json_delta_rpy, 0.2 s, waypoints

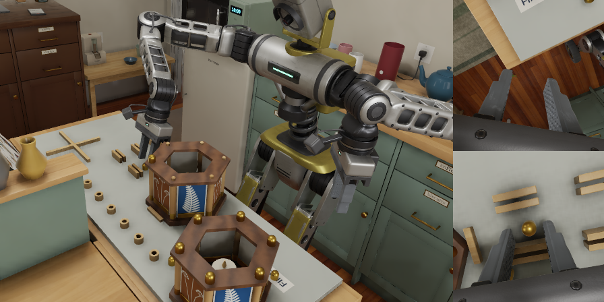R 448 -175 51, 26 0 -97, 0 -100 0, 34. L 366 396 231, 0 -1 -100, -65 -76 0, 38. Base. Camera 1009 726 735, -60 -61 -52, -75 66 8

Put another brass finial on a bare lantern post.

{"right": {"position": {"x": 4.5, "y": -0.1, "z": -15.0}, "rotation": {"roll": 0.1, "pitch": -0.1, "yaw": 0.1}}, "left": {"position": {"x": 0.2, "y": -0.1, "z": -0.1}}, "base": {"forward": -0.1, "left": 0.0, "turn_left": 0.0}}
